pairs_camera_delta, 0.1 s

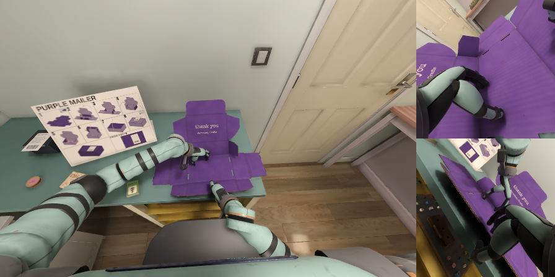R 30 235 586, -8 47 88, -37 -83 41, 25, tips 14 13 90, 13 65 91, 5 37 63. L -38 114 698, 0 64 77, -89 35 -29, 56, tips 14 -4 105, 18 -71 105, 3 -74 105. Base. Head -3 49. Camera 626, 0 -64 -77

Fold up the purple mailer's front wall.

R: position x=+0 y=-1 z=+1 rotation rx=-0.1 ry=+0.0 rz=+0.0 grip=+1 thumb thumb_x=+0 thumb_y=-1 thumb_z=+0 index index_x=+0 index_y=+1 index_z=+0 | L: position x=-1 y=+7 z=+7 rotation rx=-0.3 ry=-0.1 rz=+0.3 grip=-22 thumb thumb_x=-1 thumb_y=-15 thumb_z=-1 index index_x=+0 index_y=+7 index_z=+0 middle middle_x=+0 middle_y=+6 middle_z=+0 | base forward=+0 left=+0 turn_left=+0.0
